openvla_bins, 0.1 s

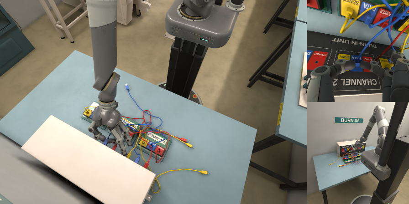R -202 171 716, -12 89 45, 96 22 -16, 10, tips 0 -19 157, 30 94 176, 0 15 160, -30 94 176. Base. Camera 839, 1 -49 -87

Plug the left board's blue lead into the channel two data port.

128 128 128 128 128 128 24 128 127 128 128 128 128 128 130 128 128 128 128 128 128 128
